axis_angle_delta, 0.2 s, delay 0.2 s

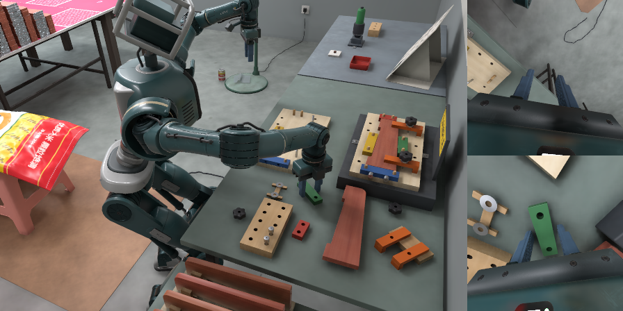R 501 -234 798, 1 1 -100, 93 37 1, 45. L 351 379 990, 0 0 -100, -17 98 0, 41. Base. Camera 263 -1113 1605, 0 80 -60, 100 -3 -3

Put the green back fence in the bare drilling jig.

right position: 0.1 0.0 -0.4; gripper: 0.0
left position: 0.0 0.0 0.0
